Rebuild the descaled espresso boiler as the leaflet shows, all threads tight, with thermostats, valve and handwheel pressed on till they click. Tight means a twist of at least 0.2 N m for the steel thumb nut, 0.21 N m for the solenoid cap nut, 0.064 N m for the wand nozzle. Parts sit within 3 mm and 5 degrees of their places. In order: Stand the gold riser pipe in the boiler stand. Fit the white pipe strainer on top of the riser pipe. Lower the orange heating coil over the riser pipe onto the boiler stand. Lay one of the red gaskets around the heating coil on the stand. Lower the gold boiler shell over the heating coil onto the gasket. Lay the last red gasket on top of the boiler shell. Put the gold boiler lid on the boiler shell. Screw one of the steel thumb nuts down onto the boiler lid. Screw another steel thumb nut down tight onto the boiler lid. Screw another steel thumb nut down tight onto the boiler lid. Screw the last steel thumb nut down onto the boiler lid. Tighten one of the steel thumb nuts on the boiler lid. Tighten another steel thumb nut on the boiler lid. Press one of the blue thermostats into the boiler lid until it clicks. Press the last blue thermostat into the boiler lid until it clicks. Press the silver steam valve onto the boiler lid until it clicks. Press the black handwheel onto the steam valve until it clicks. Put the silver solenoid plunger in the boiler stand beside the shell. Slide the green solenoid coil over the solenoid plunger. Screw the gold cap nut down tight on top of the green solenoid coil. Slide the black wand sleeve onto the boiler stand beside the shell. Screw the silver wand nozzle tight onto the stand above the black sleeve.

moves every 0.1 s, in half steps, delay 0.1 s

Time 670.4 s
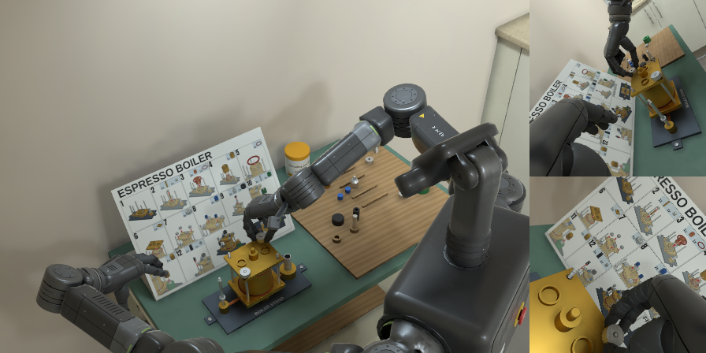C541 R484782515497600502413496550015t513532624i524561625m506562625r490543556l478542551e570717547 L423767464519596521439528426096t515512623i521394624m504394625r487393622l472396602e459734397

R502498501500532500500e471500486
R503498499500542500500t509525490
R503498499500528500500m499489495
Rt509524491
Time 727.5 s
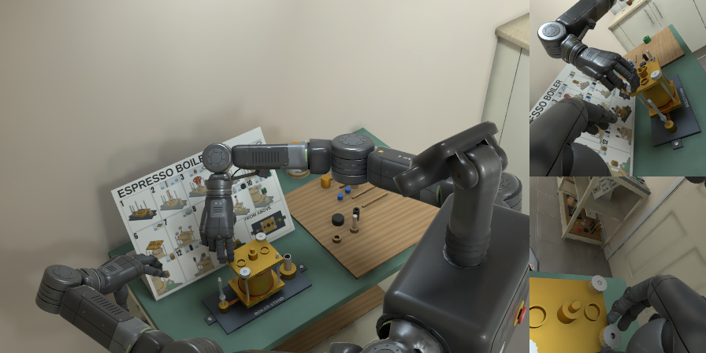C541 R465780502500600496495496400026t515526625i524567625m506567626r490540566l479539559e539731523 L422767464519596521439528426096t515512623i521394624m504394625r487393622l472396602e460733397

R503496502502500501500
hold
Rt500504500i500497500m500496500
Rt500506500i500495500m500495500
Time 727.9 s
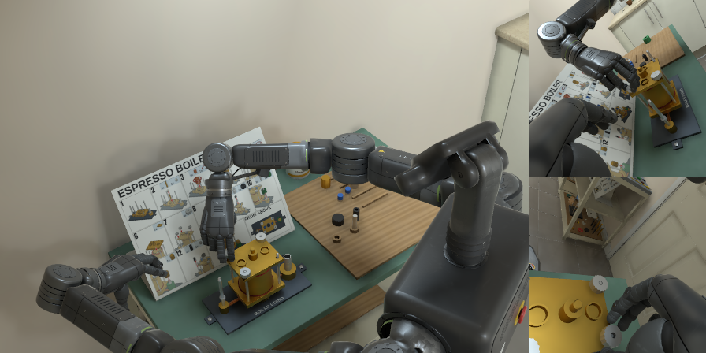C541 R465780503500600496495496400026t515527625i524567625m506567626r490540566l479539559e539731523 L422767464519596521439528426096t515512623i521394624m504394625r487393622l472396602e460733397

R503498499500502500500t500506500i500495500m500494500
Rt500501500i500495500m501497500
R503500499500504500500t501506498i500498499m500497498
R503500502500510500500t501513496i499496498m500495497r500500498l500500498
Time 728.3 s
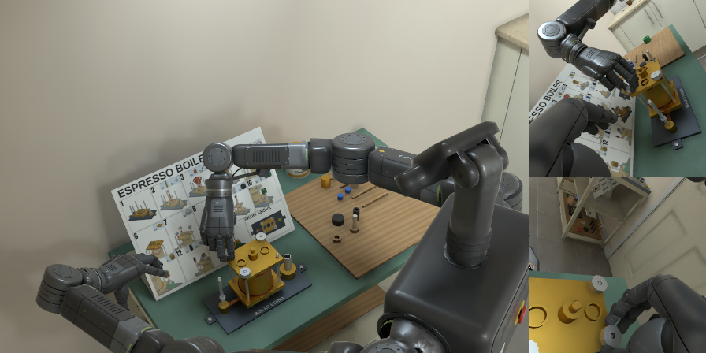C541 R465780503500600496494496400020t515529625i524563626m506563626r490540566l479539559e539731523 L422767464519596521439528426096t515512623i521394624m504394625r487393622l472396602e460733397

R503498502500524500500t502520494i498494498m499492497r500500497
R504498500500556500500i498492498m500491497l501500497
R504498500502586501500m500491496r500500497e580510571
R504498500499596502500r500500497l501501498
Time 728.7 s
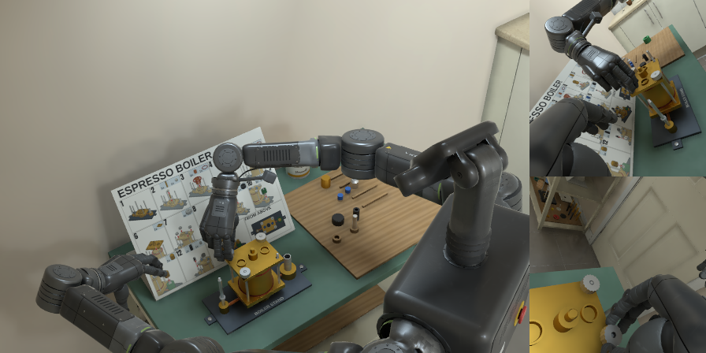C541 R465780503499600497467497406017t515531624i524563625m506563626r490540563l479539557e545732529 L422767464519596521439528426096t515512623i521394624m504394625r487393622l472396602e460733397

R503498499499592502500r500500497l500500498
R503498499500586500500r500500497l500500498
R503498499500582500500
R503498499499580502500r500501497l500501498
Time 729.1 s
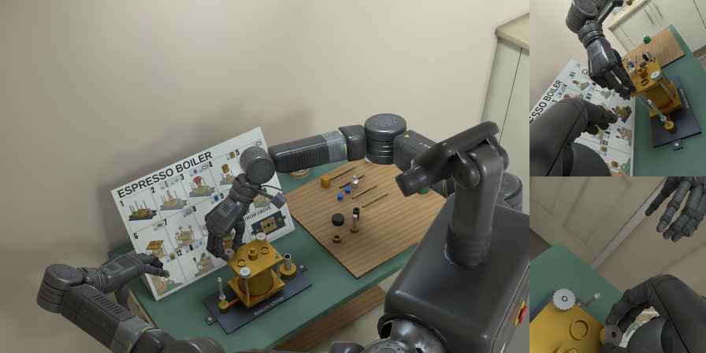C541 R465780503498600499417497444017t515531624i524563625m507563625r490540560l479540554e559731540 L423767464519596521439528426096t515512623i521394624m504394625r487393622l472396602e460733397

R501498498499578502500
R501498498498582499500
R501498498498588499500r499501499l500501498
R501498498500592500500
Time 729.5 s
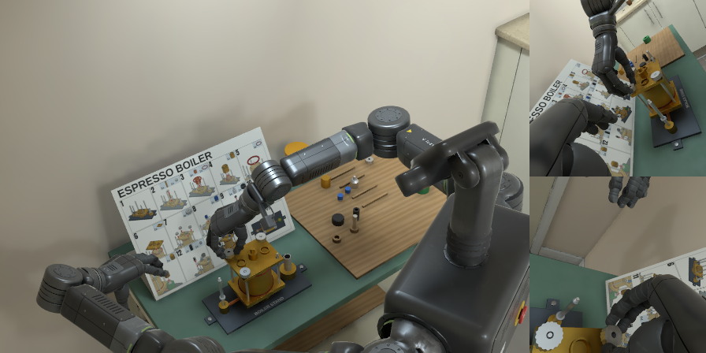C541 R465780503497600500400497497017t515531624i524563625m507563625r490541557l479541552e561728542 L423767464519596521439528426096t515512623i521394624m504394625r487393622l472396602e460733397

R501498498500604500500
R499498497500616500500r500501499
R498498499501622498500e414512428
R498498499501624498500
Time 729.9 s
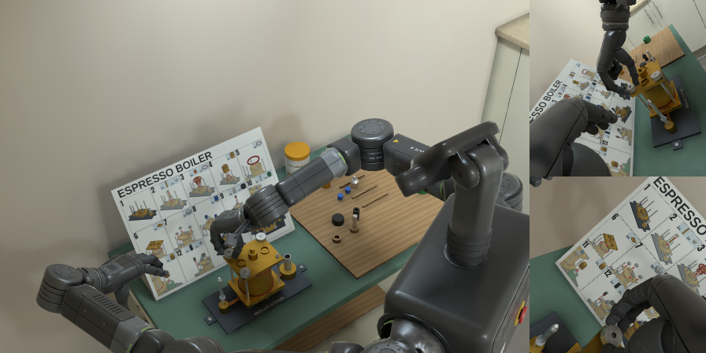C541 R465780502497600501425497566017t514531624i523562625m507563625r490542556l478542551e551731535 L423767464519596521439528426096t515512623i521394624m504394625r487393622l472396602e460733397

R500500500501624498500e413500407
R501500498501626498500e416466404
R500500500501620498500e422440403
R500498500501616498500e436456402
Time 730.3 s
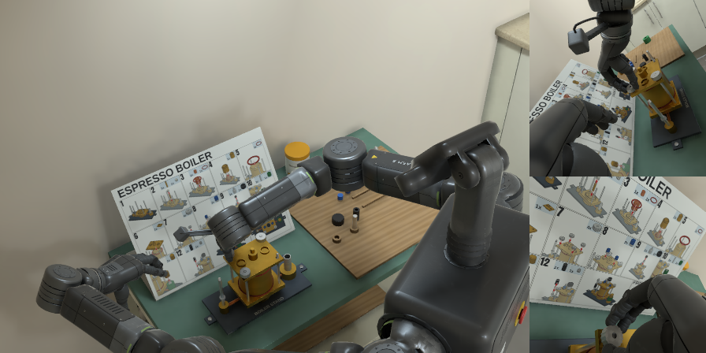C541 R465780502500600503502497600017t514531625i523562625m507563625r490542556l478542551e534730518 L422767464519596521439528426096t515512623i521394624m504394625r487393622l472396602e460733397

R502498501500584500500
R503498499498540499500t505517494r500501499
hold
hold
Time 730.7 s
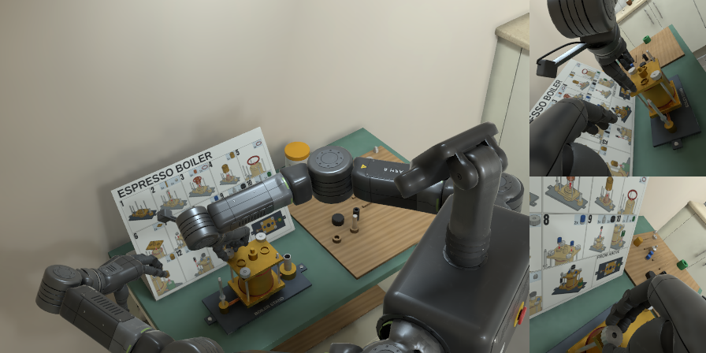C541 R465780502502600503548496588017t514532624i523562625m507564625r490543556l478542551e525725504 L422767464519596521439528426096t515512623i521394624m504394625r487393622l472396602e460733397

hold
R502498501500498500500t502511497i499495498m499494498
R502498501500496500500t500503500i500499500m500498500
R502498501500484500500t500499500i500501500m500501500
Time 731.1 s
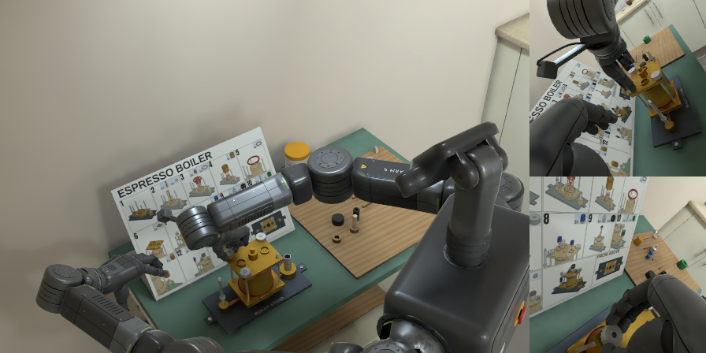C541 R465780502502600503547496588017t515531624i523563625m506564625r490543556l478542551e525724504 L422767464519596521439528426096t515512623i521394624m504394625r487393622l472396602e460733397

R503498499499466502500t500499500i500501500m501501500
R502498501499430502500t500498500i500502500m500502500e527464557
R503498502500400500500t500497500i500502500m500502500
R508498502500382500500t500497500i500503500m500503500
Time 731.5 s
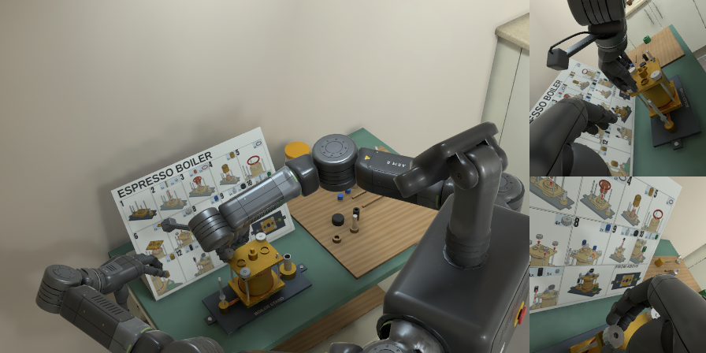C541 R464780502500600504514496599022t515529625i524565626m507566626r490543556l478542551e528722510 L422767464519596521439528426096t515512623i521394624m504394625r487393622l472396602e460733397

R509498500500380500500i500502500
R507498499499380502500m500500499r500498504l500499504e574480584
R504498500499380502500r500499503l500499503
R504496500498382499500m500499500r500498507l501498505
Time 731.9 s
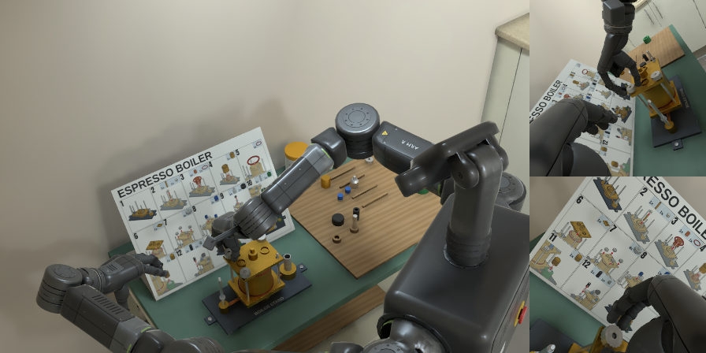C541 R465780502498600503434496575026t514527624i524567626m507568625r490542558l478541553e542716528 L422767464519596521439528426096t515512623i521394624m504394625r487393622l472396602e460733397

R503496502500388500500r500499504l500500503e572494555
R502496501499402502500l500500503
R501496503497418501500r500500502l500500502
R499498502497428501500r500500502e521494512
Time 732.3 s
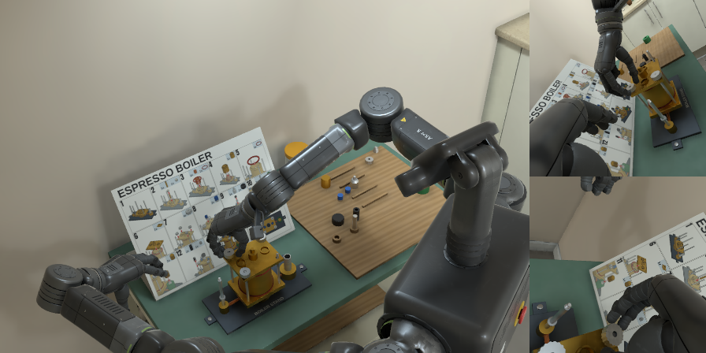C541 R466780502497600501401497510026t515527624i524567626m507567626r490541562l478540557e556714540 L423767464519596521439528426096t515512623i521394624m504394625r487393622l472396602e460733397

R501498503499432502500r500500502l500500501
R499496502499434502500r500500502l500500501
R501498503499434502500
R500496500499436502500e498568496
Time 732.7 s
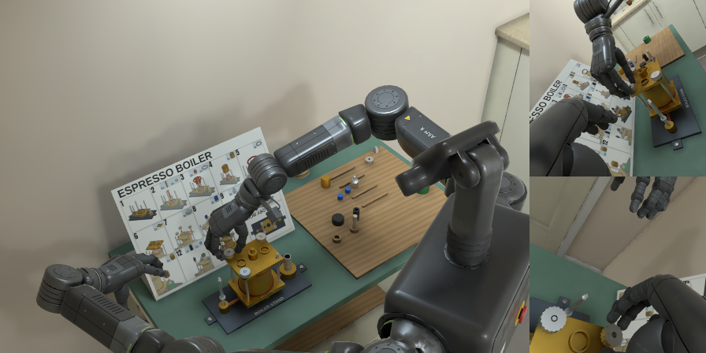C541 R465780503497600499407497463026t515527624i524567626m507567626r490540565l478540558e559714542 L423767464519596521439528426096t515512623i521394624m504394625r487393622l472396602e460733397

R500498500500428500500r500500501l501500501e482590483
R502498501500418500500e462594465
R503500499500408500500l501499501
R503500499502404501500
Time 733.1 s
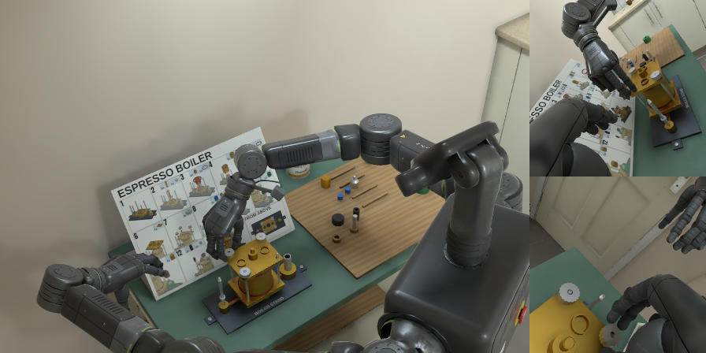C541 R465780503498600497439496421026t515527624i524567626m507567626r490540566l479540559e556730538 L423767464519596521439528426096t515512623i521394624m504394625r487393622l472396602e460733397

R501496498501402503500
R501496498499422502500
R501496498500460500500
hold
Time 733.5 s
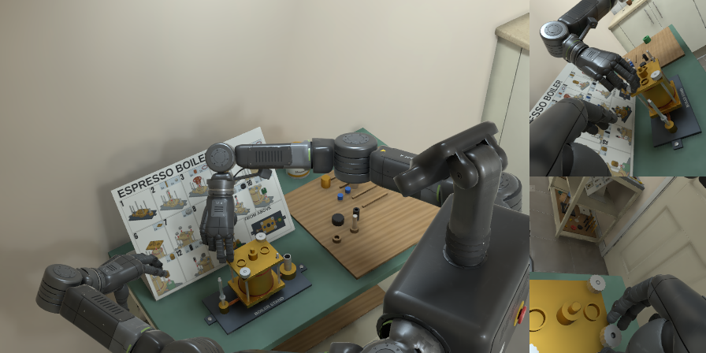C541 R465780503500600495493495400026t515527624i524567626m507567626r490540566l479539560e540732525 L422767464519596521439528426096t515512623i521394624m504394625r487393622l472396602e460733397

hold
R505498503502500501500
hold
Rt500505500i500494500m500494500
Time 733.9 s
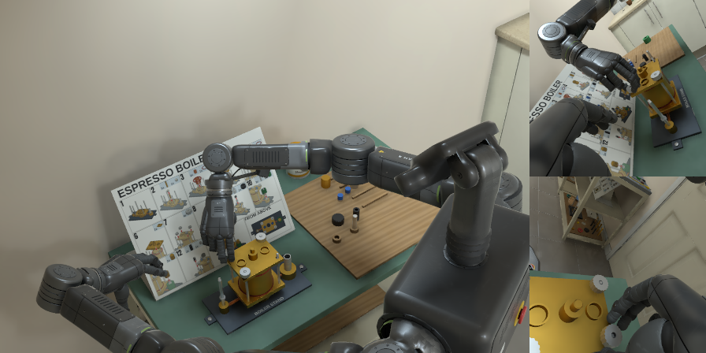C541 R465780503500600496495496400026t515527624i524567626m507567626r490540566l479539560e539731523 L422767464519596521439528426096t515512623i521394624m504394625r487393622l472396602e460733397

hold
R503498499500502500500t500505500i500494500m500494500
R503498499500504500500t500501499i500497499m500498499
R503498502500508500500t501508498i499495498m500497498r500500499l500500499
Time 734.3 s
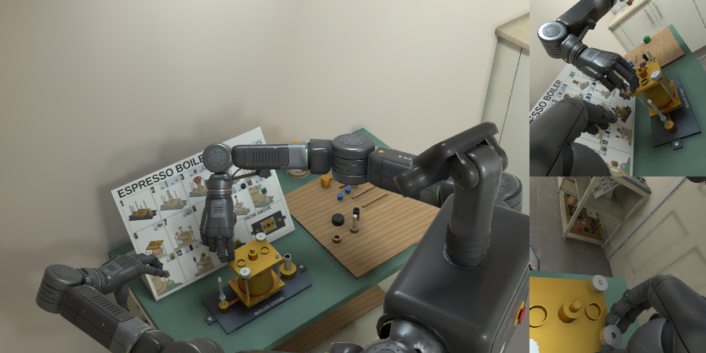C541 R465780503500600496494496400019t515529625i524563626m507563626r490540566l479539560e539731523 L422767464519596521439528426096t515512623i521394624m504394625r487393622l472396602e460733397

R503498502500514500500t502515496i499492498m499494497r500500497l500500497
R503498502500536500500t502518494i498490497m499492496l501500497
R504498500500568500500r500500497
R504498500502592501500t503517494i498489496m500492497r500500497l501501497e583508568
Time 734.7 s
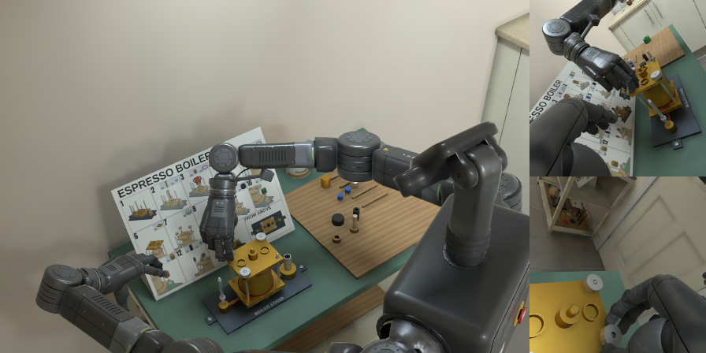C541 R465780503500600497476497403016t514532624i524563626m506562625r490540564l479539557e542732527 L422767464519596521439528426096t515512623i521394624m504394625r487393622l472396602e460733397

R504496500499594502500t503517495r500500497
R504496500499588502500r500500497l500500498
R503498499500584500500r500500497l500500498
R504498498500582500500
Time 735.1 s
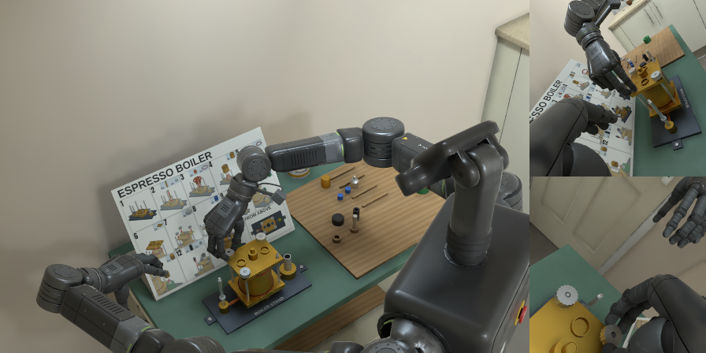C541 R465780503498600498423497437016t514532624i524563626m506562625r490540560l479540554e557733539 L422767464519596521439528426096t515512623i521394624m504394625r487393622l472396602e460733397

R504498498500582500500t504517495r500501497l500501498
R503498499500582500500
R503498499500586500500
R502498497500590500500r499501499l500501499
